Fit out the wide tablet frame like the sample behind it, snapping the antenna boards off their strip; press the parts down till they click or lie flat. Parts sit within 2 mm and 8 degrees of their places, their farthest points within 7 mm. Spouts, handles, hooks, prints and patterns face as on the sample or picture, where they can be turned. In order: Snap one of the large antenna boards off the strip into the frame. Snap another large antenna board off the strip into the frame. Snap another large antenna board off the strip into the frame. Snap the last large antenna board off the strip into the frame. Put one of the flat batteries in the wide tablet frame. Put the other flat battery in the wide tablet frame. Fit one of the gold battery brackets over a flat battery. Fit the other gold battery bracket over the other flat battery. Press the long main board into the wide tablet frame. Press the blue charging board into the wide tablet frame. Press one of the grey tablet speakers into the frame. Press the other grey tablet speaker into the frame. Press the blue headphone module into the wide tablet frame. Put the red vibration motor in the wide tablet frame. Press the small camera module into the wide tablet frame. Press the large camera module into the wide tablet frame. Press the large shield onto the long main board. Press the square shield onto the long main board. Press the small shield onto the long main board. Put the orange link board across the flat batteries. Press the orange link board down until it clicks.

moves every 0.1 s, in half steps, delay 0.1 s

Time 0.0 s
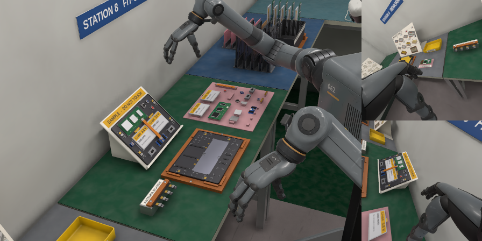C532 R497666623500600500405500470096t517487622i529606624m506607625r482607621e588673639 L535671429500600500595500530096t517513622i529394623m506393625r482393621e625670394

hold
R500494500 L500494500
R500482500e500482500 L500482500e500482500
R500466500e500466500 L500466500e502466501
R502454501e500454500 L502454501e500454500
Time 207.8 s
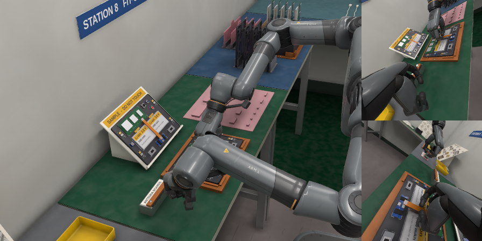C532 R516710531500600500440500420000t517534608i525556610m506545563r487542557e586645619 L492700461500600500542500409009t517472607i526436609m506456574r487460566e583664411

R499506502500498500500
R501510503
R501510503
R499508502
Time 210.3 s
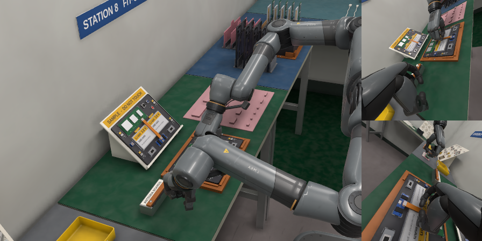C532 R516711531500600500441500419000t517536608i525555610m506543575r487540566e586645619 L492700461500600500542500409009t517472607i526436609m506456574r487460566e583664411

Rt500503500
Rt500504500
Rt500504500i500499500
R501504498t501502498i500497498
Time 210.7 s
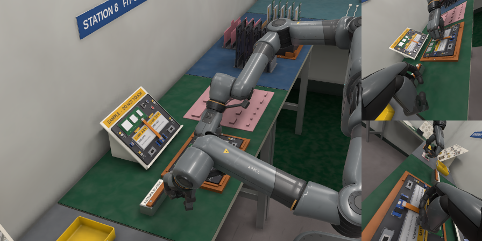C532 R516711531500600500441500419000t517539608i524551609m506543575r487540566e586645619 L492700461500600500542500409009t517472607i526436609m506456574r487460566e583664411

R501508498t501502498i500497498m500500498r500500498
R500508500m500500497r500500497
R500508500
R502512501m500500497r500500497
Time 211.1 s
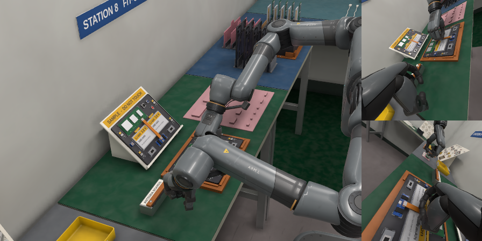C532 R516712531500600500441500419000t517539607i524550609m506543573r487540564e586646618 L492700461500600500542500409009t517472607i526436609m506456574r487460566e583664411

R502516501m500500497r500501498
R504524502t501503499i500497499e499504497
R505532502t501506498i500495497m500500498r500501498
R505532504i499494497m500500497r500500497
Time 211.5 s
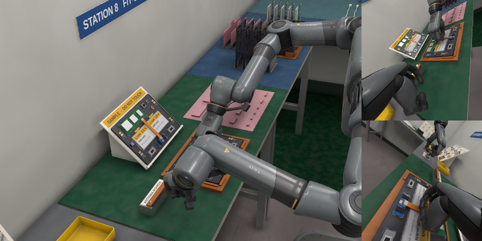C532 R516713531499600499442499419000t517539606i524550608m506543570r487541562e586646618 L492699461500600500542500409009t517472607i526436609m506456574r487460566e583664411

Rm500500497r500500497
R503528503503500499500i500495499m500500497r500501497
Rm500500497
hold
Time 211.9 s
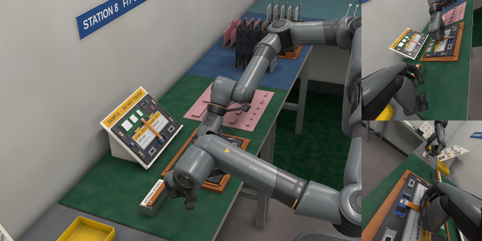C532 R516713531499600499442498419000t517540605i524549607m506544566r487541559e586646618 L492699461500600500542500409009t517472607i526436609m506456574r487460566e583664411

Rm500501498r500501498
R501516503
R501506503
R499498502501500498500
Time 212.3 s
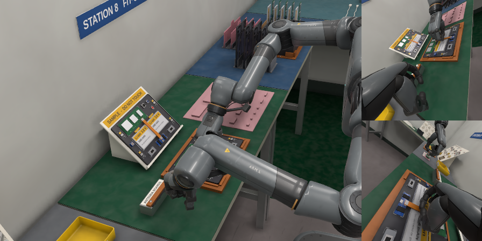C532 R516713531499600499442499419000t517540606i524549607m506544564r486543557e586646618 L492699461500600500542500409009t517472607i526436609m506456574r487460566e583664411

R499488502
R501472503t501500500i500502500m500500502r500499502
R507456510t500490502i501513501m500499507r500497506
R523448537t501482501i502521501m500499508r500499507
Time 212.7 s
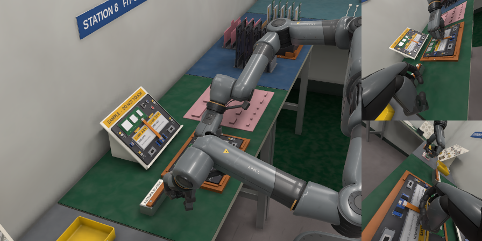C532 R516710531500600500442500419000t517540607i524550608m506545564r486543556e586644619 L492700461500600500542500409009t517472607i526436609m506456574r487460566e583664411

R540446568m500500506r500500507
R553452592t500489500i501511500m500500506r500500506e568460574
R561462604e584458577
R558470596t500498500r500499502
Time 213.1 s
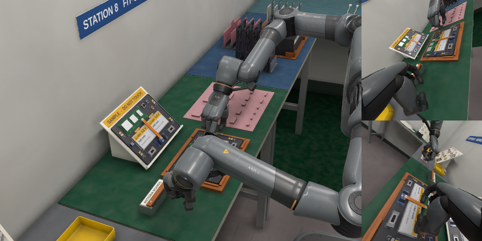C532 R524699544499600500441499419017t517523608i526570609m506544572r487541565e596637631 L492700461500600500542500409009t517472607i526436609m506456574r487460566e583663411

R549478581
R536484558
R523490537
R511496520
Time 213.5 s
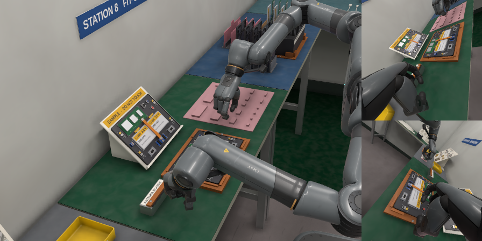C532 R534694562499600500441499419019t517521608i526571609m506543575r487540567e613631643 L492699461500600500542500409009t517472607i526436609m506456574r487460566e583664411

hold
hold
hold
hold
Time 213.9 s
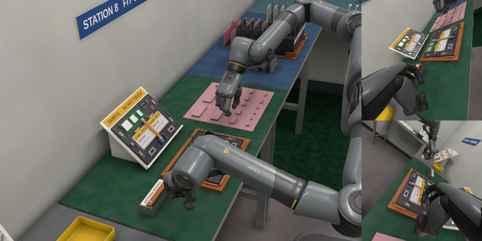C532 R536693564500600500442500419019t517521608i526571609m506543575r487540567e615630644 L492700461500600500542500409009t517472607i526436609m506456574r487460566e583664411

hold
hold
hold
hold
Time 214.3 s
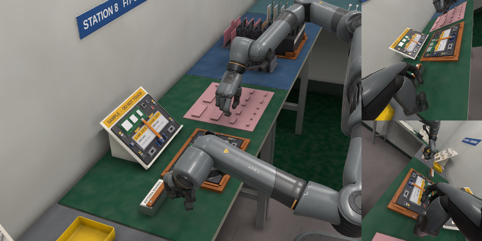C532 R536693564500600500442500419019t517521608i526571609m506543575r487540567e615630644 L492700461500600500542500409009t517472607i526436609m506456574r487460566e583664411

hold
hold
hold
hold
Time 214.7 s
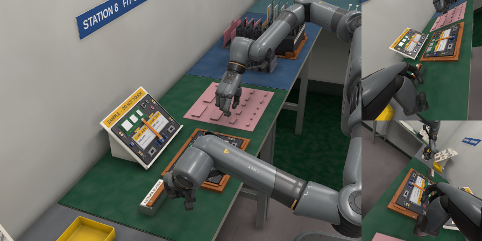C532 R536693564500600500442500419019t517521608i526571609m506543575r487540567e615630644 L492700461500600500542500409009t517472607i526436609m506456574r487460566e583664411

done
